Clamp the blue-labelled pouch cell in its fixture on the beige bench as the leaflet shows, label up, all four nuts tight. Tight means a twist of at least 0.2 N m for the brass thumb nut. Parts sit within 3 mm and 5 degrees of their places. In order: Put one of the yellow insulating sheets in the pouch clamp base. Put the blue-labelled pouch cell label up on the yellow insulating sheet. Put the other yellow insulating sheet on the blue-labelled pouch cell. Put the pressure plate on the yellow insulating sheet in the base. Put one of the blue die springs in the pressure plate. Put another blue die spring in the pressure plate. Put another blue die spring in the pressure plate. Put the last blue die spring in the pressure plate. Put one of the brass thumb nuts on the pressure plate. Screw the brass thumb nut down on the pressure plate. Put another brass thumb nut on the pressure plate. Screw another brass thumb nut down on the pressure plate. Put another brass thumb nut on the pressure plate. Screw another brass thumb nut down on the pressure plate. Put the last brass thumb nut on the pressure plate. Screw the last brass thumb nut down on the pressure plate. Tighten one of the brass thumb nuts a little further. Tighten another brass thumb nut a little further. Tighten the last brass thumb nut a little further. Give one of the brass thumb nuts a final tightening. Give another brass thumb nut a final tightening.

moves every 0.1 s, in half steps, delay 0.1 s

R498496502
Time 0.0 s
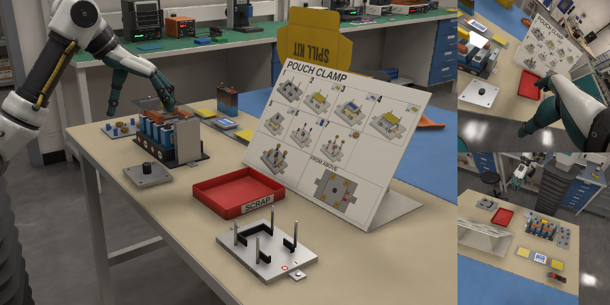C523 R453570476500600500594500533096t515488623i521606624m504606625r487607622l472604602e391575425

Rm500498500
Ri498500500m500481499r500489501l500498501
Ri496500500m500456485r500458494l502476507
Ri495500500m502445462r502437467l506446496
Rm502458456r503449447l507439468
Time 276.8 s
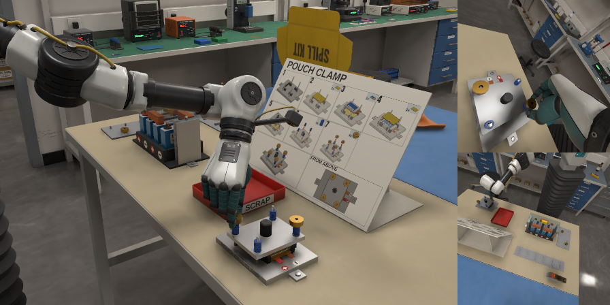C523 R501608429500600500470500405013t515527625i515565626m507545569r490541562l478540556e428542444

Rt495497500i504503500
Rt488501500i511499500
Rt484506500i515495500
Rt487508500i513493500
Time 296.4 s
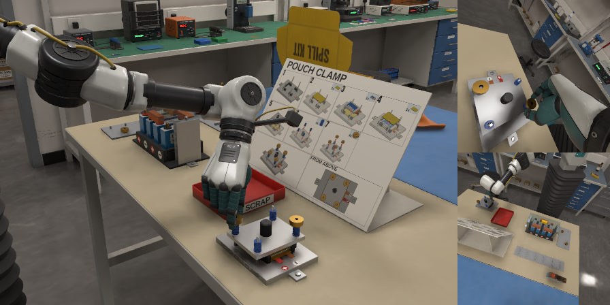C523 R501608429500600500470500405017t517525625i515568626m507545569r490541562l478540556e428543445

Rt483506500i514494500
Rt486508500i513493500
Rt494509500i505492500
Rt504510499i498491498
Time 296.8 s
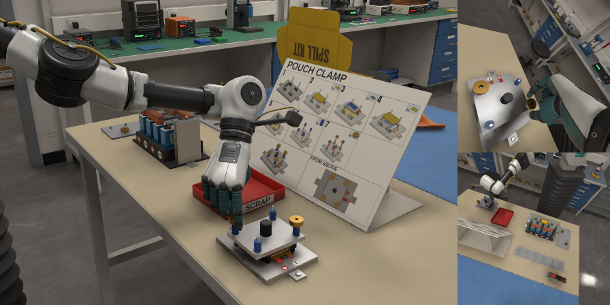C523 R501608429500600500470500405009t499530625i531562626m507545569r490541562l478540556e428543445

Rt509511499i494489497
Rt510506500i495492498
Rt509505500i495493498
Rt509505500
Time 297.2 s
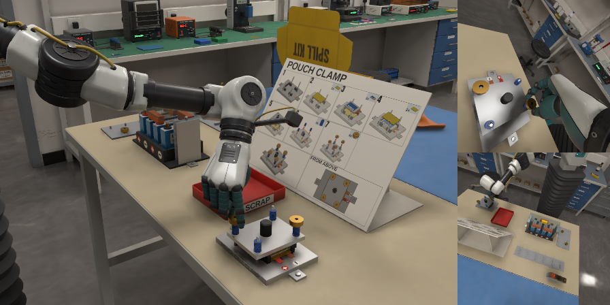C523 R501608429500600500470500405002t502535625i529558626m507545569r490541562l478540556e428543445

Rt510505498i494494497
Rt510506498i493494497
Rt512507498i493494497
Rt511508497i493493497
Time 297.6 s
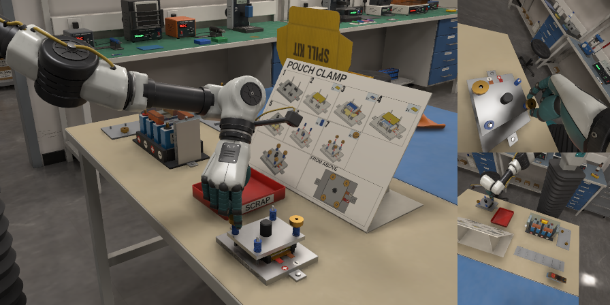C523 R501608429500600500470500405008t506531625i523562626m507545569r490541562l478540556e428543445

Rt511509497i495492497
Rt509510497
Rt505500500i498501500
Rt503497500i499503500
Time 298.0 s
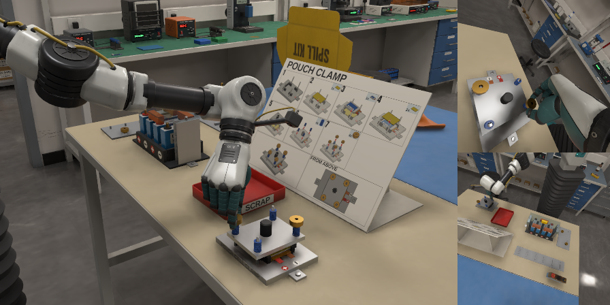C523 R501608429500600500470500405011t514528625i516564626m507545569r490541562l478540556e428543445

Rt502496500i499505500
Rt498497500i501503500
Rt491500500i508501500
Rt485504500i513496500
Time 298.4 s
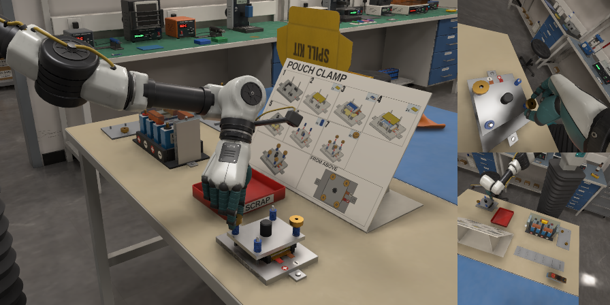C523 R501608429500600500470500405017t515524625i516568626m507545569r490541562l478540556e428543445

Rt484507500i514493500
Rt491508500i508492500
Rt500510499i501491499
Rt507511499i495490498
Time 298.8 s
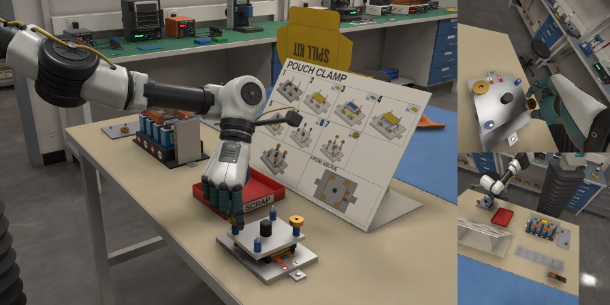C523 R501608429500600500470500405007t498531625i531561626m507545569r490541562l478540556e428543445

Rt509510499i494490497
Rt509505500i495493498
Rt509505500i495494498
Rt510505499i494494497
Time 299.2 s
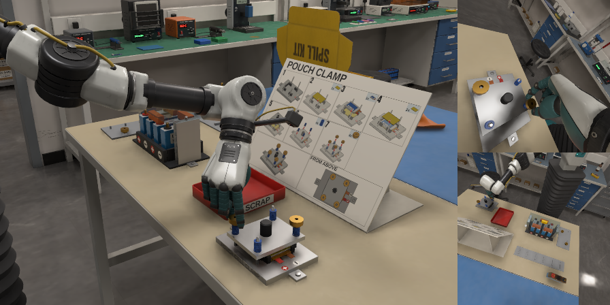C523 R501608429500600500470500405002t501534625i528559626m507545569r490541562l478540556e428543445

Rt511505498i494494497
Rt512506498i494493497
Rt511507497i494493497
Rt511509497i494492497
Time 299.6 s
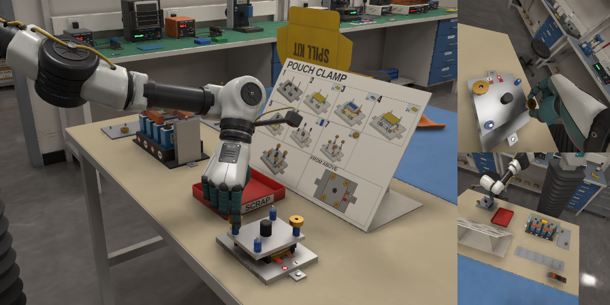C523 R501608429500600500470500405009t508530625i522562626m507545569r490541562l478540556e428543445

Rt510510497
Ri498491498
Rt503499500i498502500
Rt502496500i498505500
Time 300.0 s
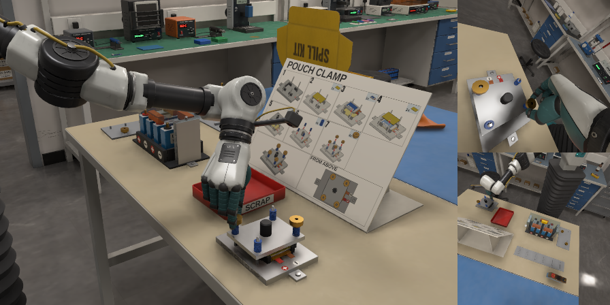C523 R501608429500600500470500405011t515528625i515564626m507545569r490541562l478540556e428543445

Rt501496500i500505500
R494496500t494498500i505502500
Rt487502500i512498500
Rt484506500i515494500
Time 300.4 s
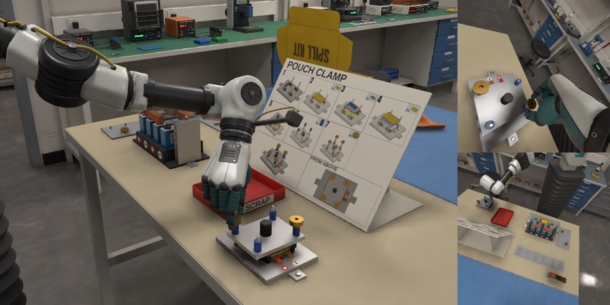C523 R501608429500600500470500405017t513524625i518568626m507545569r490541562l478540556e428543445

Rt488508500i511492500
Rt497509500i504492499
Rt505510499i497490498
Rt509511499i494489497
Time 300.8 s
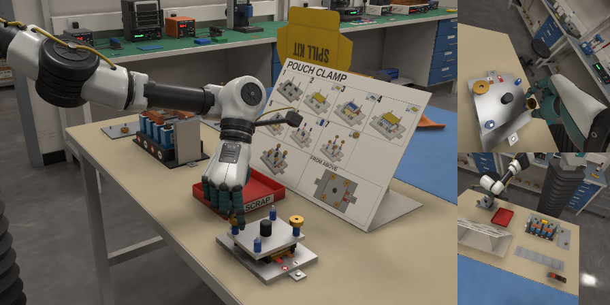C523 R501608429500600500470500405004t500533625i531559626m507545569r490541562l478540556e428543445

Rt509506499i495493498
Ri495494498
Rt509505500i494494498
Rt510506499i494494497
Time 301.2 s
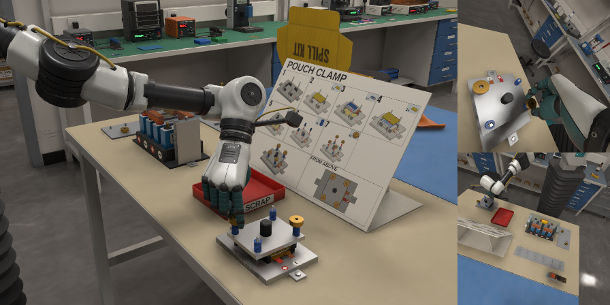C523 R501608429500600500470500405003t503533625i528559626m507545569r490541562l478540556e428543445

Rt511506498i494494497
Rt511507498i493493497
Rt511508497i493492497
Rt510509497
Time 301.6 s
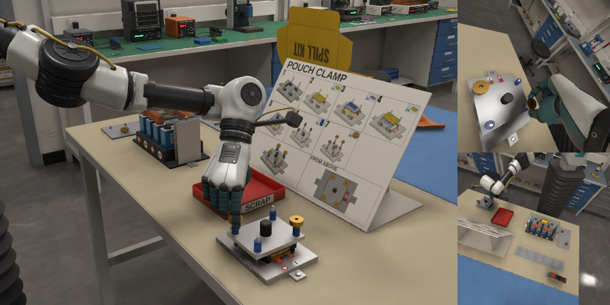C523 R501608429500600500470500405009t509529625i520563626m507545569r490541562l478540556e428543445

Rt509511497
Rt504500500i499501500
Rt503497500i499504500
Rt502496500i499505500
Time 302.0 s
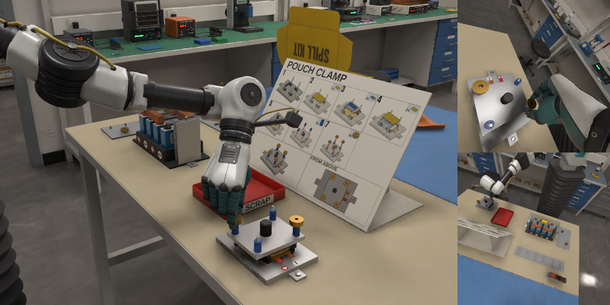C523 R501608429500600500470500405012t515527625i515564626m507545569r490541562l478540556e428543445

Rt497497500i503503500
Rt489500500i509500500
Rt484505500i514495500
Rt485508500i513493500
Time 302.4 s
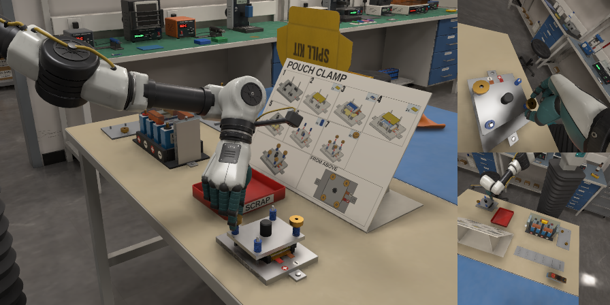C523 R501608429500600500470500405017t510525625i521567626m507545569r490541562l478540556e428543445

Rt493509500i507492500
Rt502510500i499491499
Rt508511499i494489498
Rt509507500
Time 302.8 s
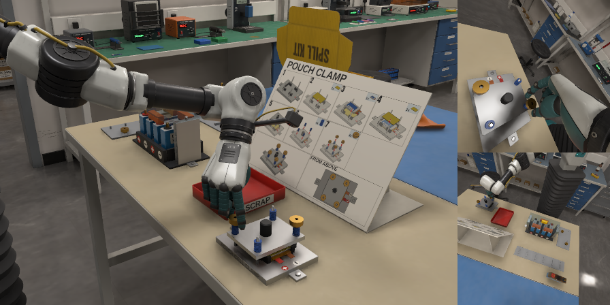C523 R501608429500600500470500405002t500534625i530558626m507545569r490541562l478540556e428543445

Ri495493498
Rt509505499i495494497
Rt510505499i494494497
Rt511506498i494494497
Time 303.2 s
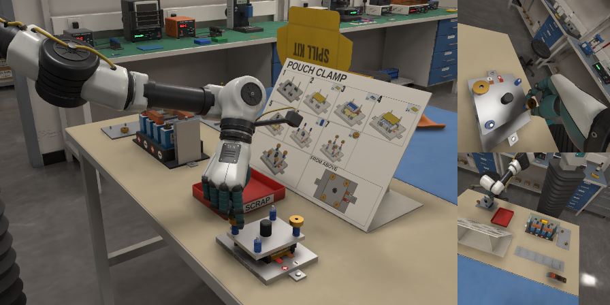C523 R501608429500600500470500405004t503533625i527559626m507545569r490541562l478540556e428543445

Rt511507498i493493497
Rt511508497i493493497
Rt511509497i494492497
Rt510510497
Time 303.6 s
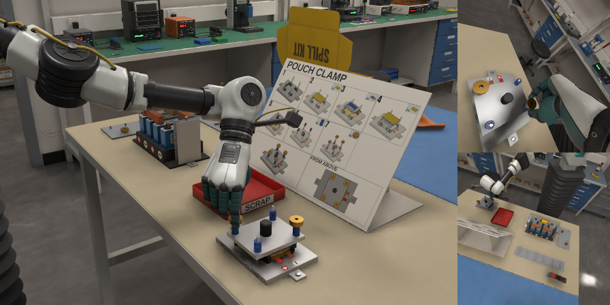C523 R501608429500600500470500405010t510529625i518563626m507545569r490541562l478540556e428543445

Rt505500500i498500500
Rt503498500i499503500
Rt502496500i499505500
Rt499497500i500504500
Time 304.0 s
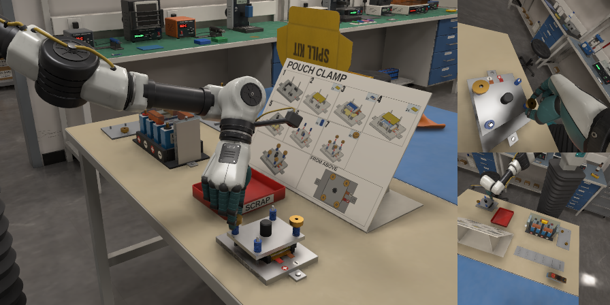C523 R501608429500600500470500405014t516527625i515566626m507545569r490541562l478540556e428543445

Rt493499500i507501500
Rt486503500i513497500
Rt484507500i515493500
Rt490508499i510492499
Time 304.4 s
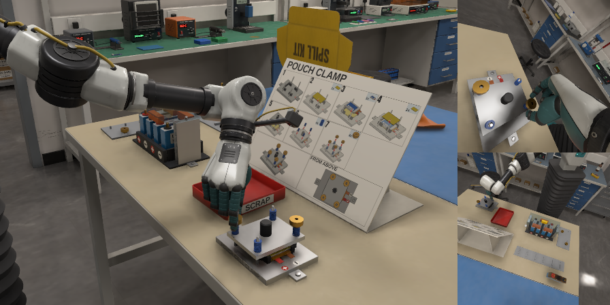C523 R501608429500600500470500405015t506526625i525567626m507545569r490541562l478540556e428543445

Rt499509499i502491499
Rt506511499i496490498
Rt508510499i493490497
Rt509506500i495493498
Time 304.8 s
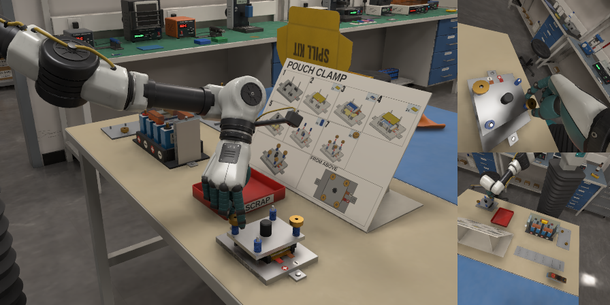C523 R501608429500600500470500405002t501534625i530558626m507545569r490541562l478540556e428543445

Ri495494498
Rt510505500i495494498
Rt511505499i494494497
Rt512505498i493494497
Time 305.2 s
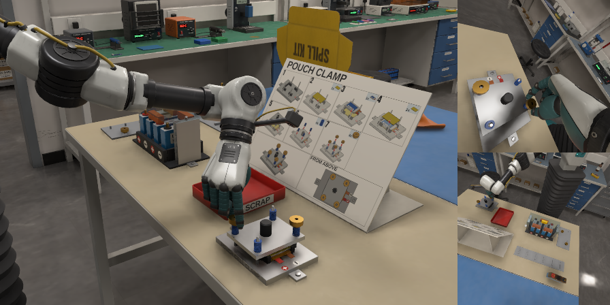C523 R501608429500600500470500405004t502533625i526560626m507545569r490541562l478540556e428543445

Rt513507498i493493497
Rt513508497i494492497
Rt512509498i495491498
hold
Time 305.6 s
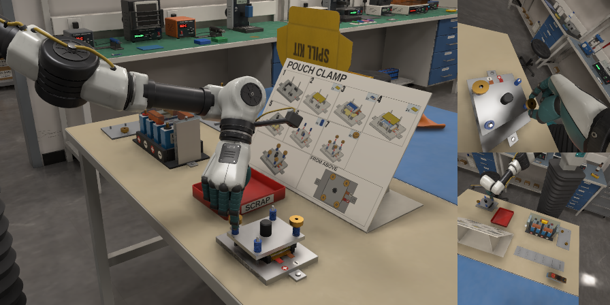C523 R501608429500600500470500405010t509529625i518563626m507545569r490541562l478540556e428543445

Rt506508498i499493498
Rt505501499i500499499
Rt505496500i499505500
Rt505496500i499505500
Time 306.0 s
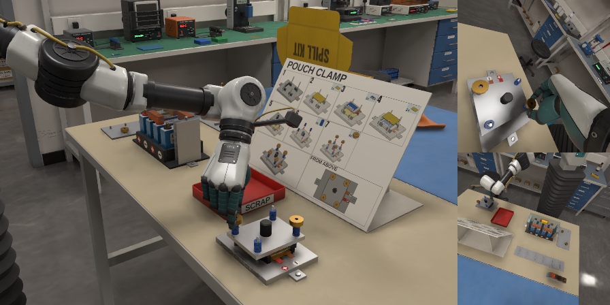C523 R501608429500600500470500405012t512528624i515564626m507545569r490541562l478540556e428543445

hold
Rt500498500
Rt499499500i501501500
Rt500501500i500499500
Rt500501500i500500499m500499501r500500501l500500501
Rt499500500m499499504r500500502l500500502
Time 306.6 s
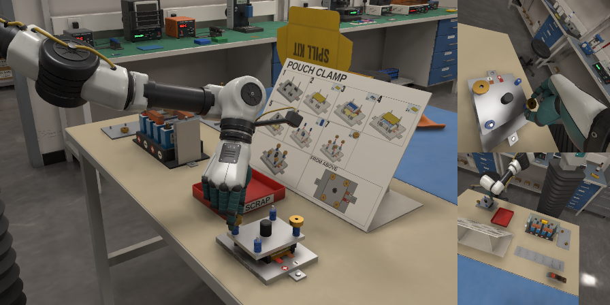C523 R501608429500600500470500405017t516525625i515568626m507545570r490541562l478540556e428543445

Rm499499504
Rt499495500i500506500m500499504r500500502
Rm500500502r500500502l500500501
Rm500500501
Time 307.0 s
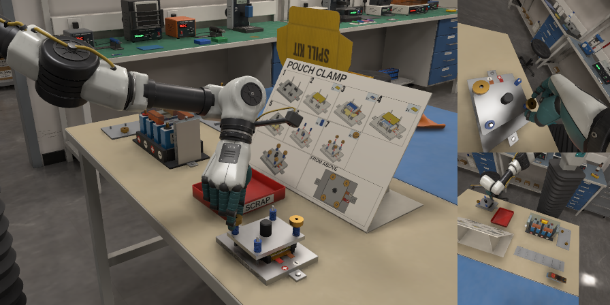C523 R501608429500600500470500405022t515521625i515572625m506544574r490541564l478540558e428543445

Rr500499501l500499501
R494488500r500499501
R494466500
R495446512500494498500l501499501
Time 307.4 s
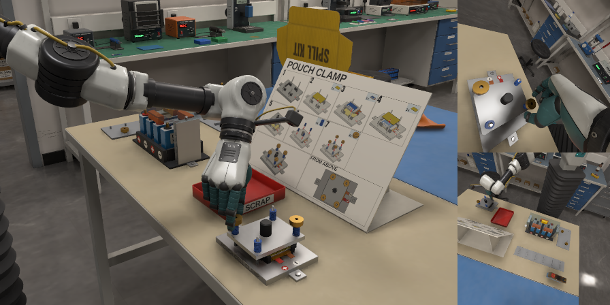C523 R501606429500600500470500405024t515520625i515574625m506544575r490540566l478539559e428541443

R496438545500480498500
R492442579500464500500
R492456605500454502500
R494472619500448502500
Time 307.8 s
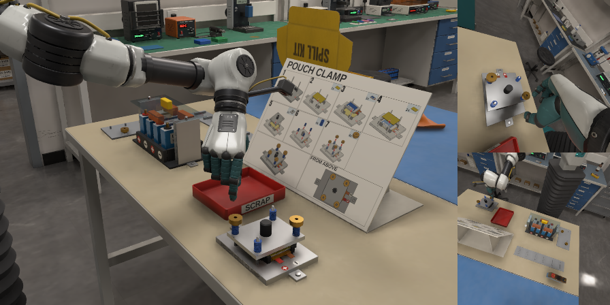C523 R501595443500600499493499400024t515520625i515574625m506544575r490540566l479539560e429531435

R492482625500444500500
R490482627500444500500
R486482626502444500500
R482482626502444500500
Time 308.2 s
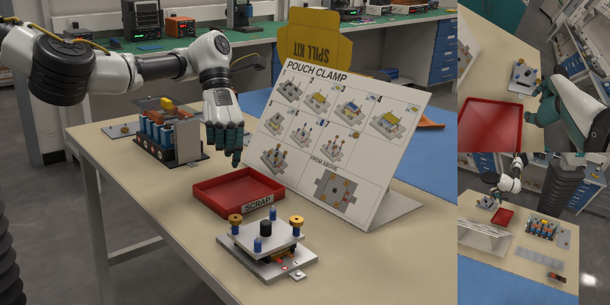C523 R499592470500600500533500406024t515520625i515574625m506544575r490540566l479539560e426544443

R478480624500444500500
R474482625500446500500
R470484623502448500500
R468484621502450500500
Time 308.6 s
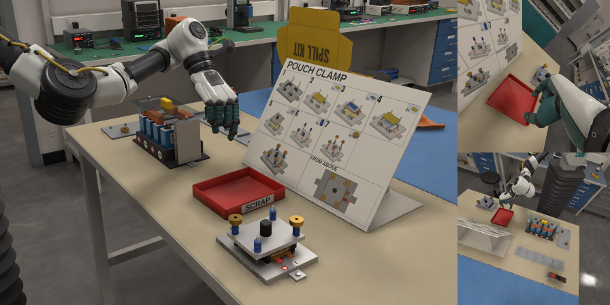C523 R494588496500600500567500426024t515520625i515574625m506544575r490540566l479539560e421557458

R464482619500450500500
R460484620500454500500
R451484616502458500500
R445486611502464500500
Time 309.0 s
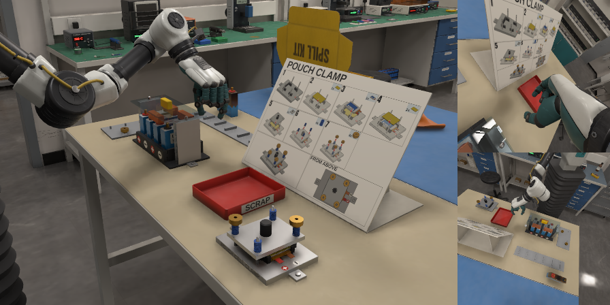C523 R486585522499600500588501453024t515520625i515574625m506544575r490540566l479539560e413565477

R438486607500470500500
R432486604500478500500
R426488600500486500500
R421490595500492500500
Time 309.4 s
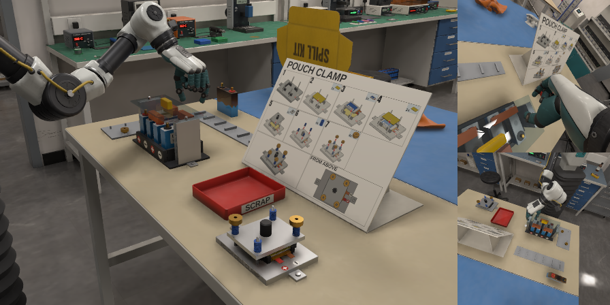C523 R472583544499600500595501469024t515520625i515574625m506544575r490540566l479539560e401568497

R415488589502500500500
R409490586502508500500
R404492578500518500500
R400494572500524500500
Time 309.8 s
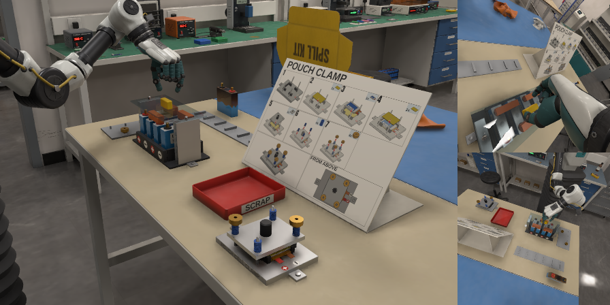C523 R453582563499600500593500464024t515520625i515574625m506544575r490540566l479539560e385566515

R397496569500526500500
R399504564500528500500
R407520560500528500500
R414538555500524500500
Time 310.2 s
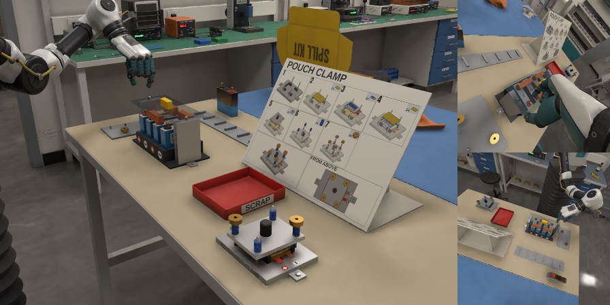C523 R432584578500600500584500446024t515520625i515574625m506544575r490540566l479539560e371560527

R427558544500520500500
R444572533500516500500
R464582521502510500500
R477582512502506500500
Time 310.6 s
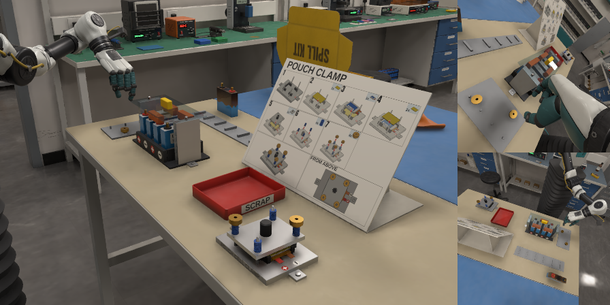C523 R420599586500600499577499436024t515520625i515574625m506544575r490540566l479539560e365557531

R488566505
R494544500
R498520498
hold
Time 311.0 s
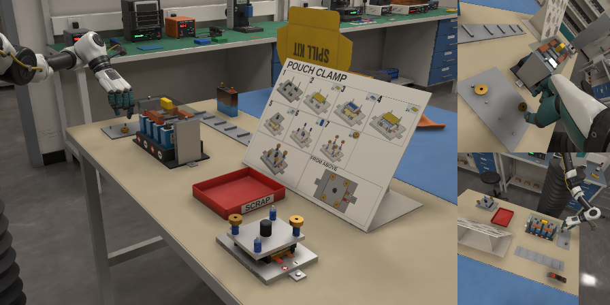C523 R419610586500600500576500435024t515520625i515574625m506544575r490540566l479539560e365557530

hold
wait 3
R500498498
R502498498
hold
